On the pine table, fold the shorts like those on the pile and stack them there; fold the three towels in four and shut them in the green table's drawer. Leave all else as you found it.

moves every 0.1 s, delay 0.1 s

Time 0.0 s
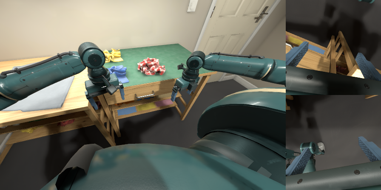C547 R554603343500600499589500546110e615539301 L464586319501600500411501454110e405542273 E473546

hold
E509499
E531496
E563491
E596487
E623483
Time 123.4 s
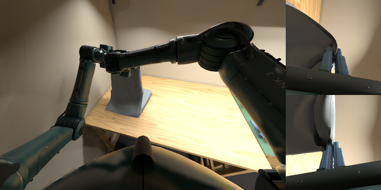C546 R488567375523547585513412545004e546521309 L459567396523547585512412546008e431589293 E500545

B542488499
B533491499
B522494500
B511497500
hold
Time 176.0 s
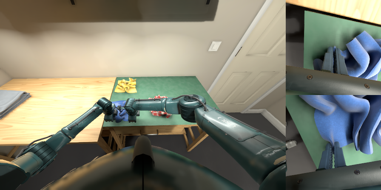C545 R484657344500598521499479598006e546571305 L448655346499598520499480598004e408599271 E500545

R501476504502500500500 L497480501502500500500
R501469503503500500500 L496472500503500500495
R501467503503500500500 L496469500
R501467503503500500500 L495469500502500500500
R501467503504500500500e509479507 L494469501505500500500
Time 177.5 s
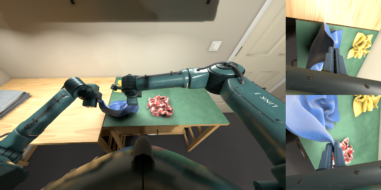C545 R488604347499586550499450586006e562542312 L436605347499587550499450587003e389585267 E500545

R505471500507500500500 L490470501507500500500
R503478500505500500500 L492477501505500500500
R502487500503500500500 L495486501503500500500
R502495500 L497494500502500500500
L499498500
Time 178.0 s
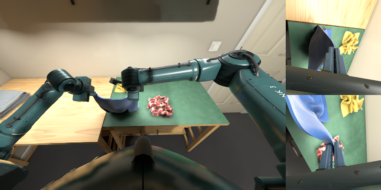C545 R490594347499582557499443582006e565536312 L432594347499582557499443582003e386582266 E500545

hold
hold
hold
hold
hold
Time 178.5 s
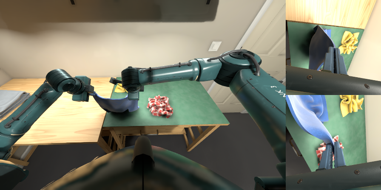C545 R490594347499582557499443582006e565536312 L432594347499582557499443582003e386582266 E500545

hold
hold
hold
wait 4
R501494499501500500500 L500495499501500500500
R503489497502500500500 L501489498502500500500
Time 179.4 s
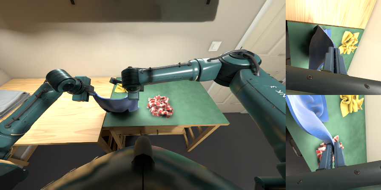C545 R490594347499582557499443582006e565536312 L432594347500582557499443582003e386581266 E500545

R506483496503501500500 L501482496503500500500
R508478495504501500500 L502478495504500500500e499498503
R508476494504500500500 L502477494504500500500e500498503
R508477494504500500500 L502476494504500500500
R508476494504500499500 L502476495504500500500
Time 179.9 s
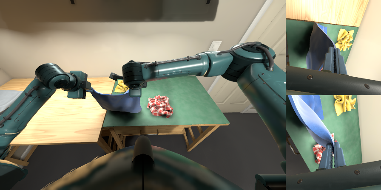C545 R493582345499578563500437578006e569529311 L433583344500579562499438579003e385579268 E500545

R508476494504500499500 L502476495504500500500
R508477495504500500500 L501477494504500500500
R508477495504500500500 L502477494504500500500
R508476494504500500500 L502476495505500500500e497488506
R508478494503500500500e507485495 L502477495504500500500e493483505
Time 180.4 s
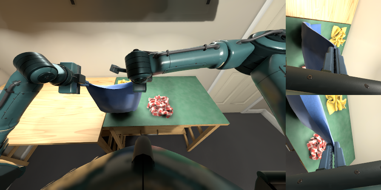C545 R498569342499573569499431573006e574523309 L434570341500573568499432573003e384575271 E500545

R506483496503501500500 L501483496503500500500e494486503
R503490498 L500490498502500500500
R501496499 L500496500
L500498500
hold
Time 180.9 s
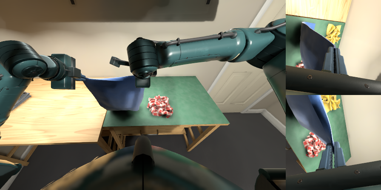C545 R500563340500571571500429571006e575519308 L434563339499571571499429571003e383571272 E500545

hold
hold
hold
hold
hold
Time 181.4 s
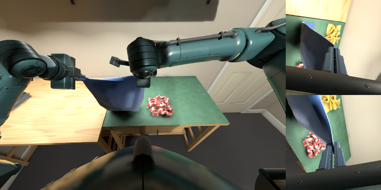C545 R500563340500571571500429571006e575519308 L434563339499571571499429571003e383571272 E500545

hold
B494501500
B483503500
B469506501
B458509502
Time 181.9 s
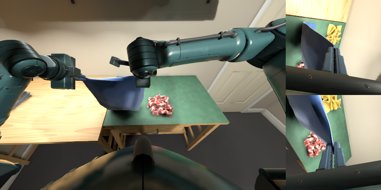C546 R500563340500571571500429571006e574519305 L434563339499571570499430571003e382571269 E500545

B449511502
R500499499 B444512501
B441512501
B442512502
B445511502
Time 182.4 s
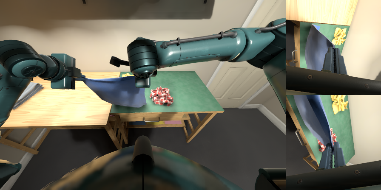C545 R500563340500571571500429571006e574519305 L434563339499571571499429571003e382571269 E500545

B452510501
B461508501
B472506501
B485503501
hold
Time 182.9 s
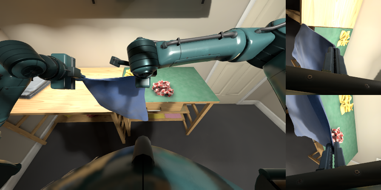C545 R500562340500570571500429570006e575519308 L434563339499571571499429571003e383571272 E500545

hold
hold
hold
hold
hold
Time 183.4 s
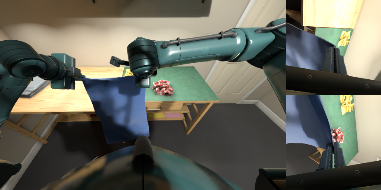C545 R500563340500571571500429571006e575519308 L434563339499571571499429571003e383571272 E500545

hold
hold
hold
hold
hold
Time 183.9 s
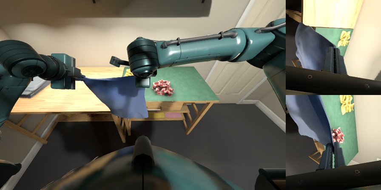C545 R500563340500571571500429571006e575519308 L434563339499571571499429571003e383571272 E500545

hold
hold
hold
hold
hold
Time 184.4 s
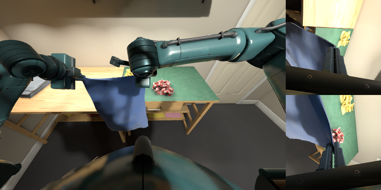C545 R500563340500571571500429571006e575519308 L434563339499571571499429571003e383571272 E500545

hold
hold
hold
hold
hold
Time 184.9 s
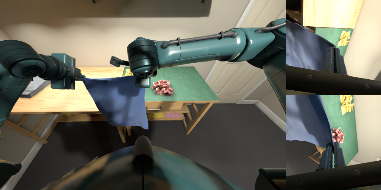C545 R500563340500571571500429571006e575519308 L434563339499571571499429571003e383571272 E500545

hold
hold
hold
hold
hold
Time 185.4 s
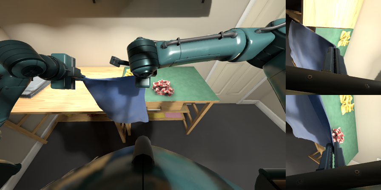C545 R500563340500571571500429571006e575519308 L434563339499571571499429571003e383571272 E500545

B501502500
B501507500
B500511500
B500515500
B500519500
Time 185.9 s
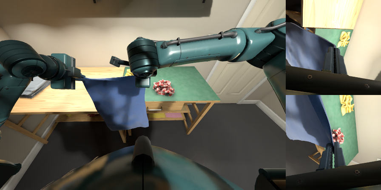C545 R500563340500571571500429571006e574519308 L434563339499571571499429571003e382571272 E500545

B501523500
B501526500
B501529501
B500532501
B500534500
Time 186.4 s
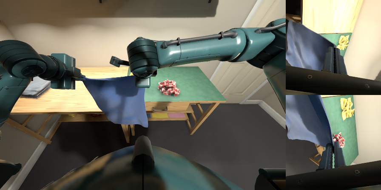C545 R500563340500571571500429571006e573519308 L434563339499571571499429571003e381571272 E500545

B501535500
B501536500
B501537500
B501537500
B501536500
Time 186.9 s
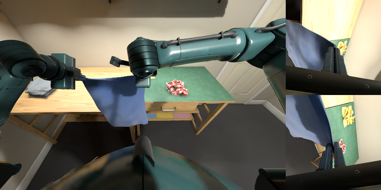C545 R500563340500571571500429571006e573519308 L434563339499571571499429571003e380571272 E500545

B501535501
B501534501
B500532500
B500529500
B501527500
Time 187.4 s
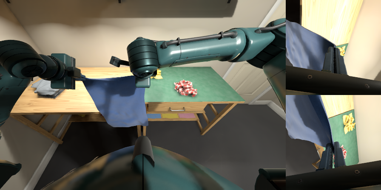C545 R500563340500571571500429571006e574519308 L434563339500571571499429571003e381571272 E500545

B501524500
B500520500
B500515500
B500511500
B500508500
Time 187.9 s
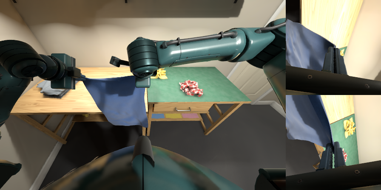C545 R500563340500571571500429571006e575519308 L434563339500571571499429571003e382571272 E500545

hold
hold
hold
hold
hold
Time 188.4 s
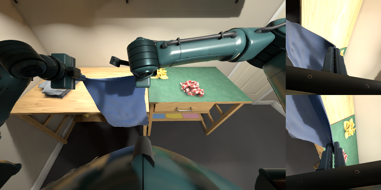C545 R500563340500571571500429571006e575519308 L434563339499571571499429571003e382571272 E500545

hold
hold
hold
hold
hold
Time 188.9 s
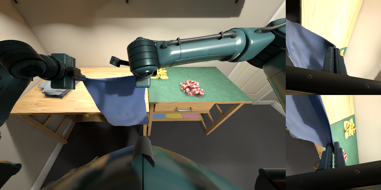C545 R500563340500571571500429571006e575519308 L434563339499571571499429571003e383571272 E500545

hold
hold
hold
hold
hold
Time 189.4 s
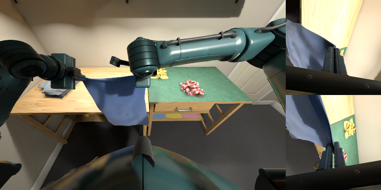C545 R500563340500571571500429571006e575519308 L434563339499571571499429571003e383571272 E500545

hold
hold
hold
hold
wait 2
B506504500
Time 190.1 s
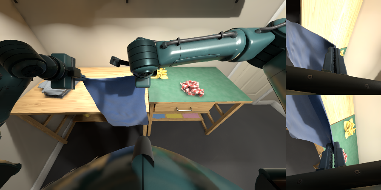C545 R500563340500571571500429571006e575519308 L434563339499571571499429571003e383571272 E500545

B518512499
B530520498
B538525498
B541528498
B538526498
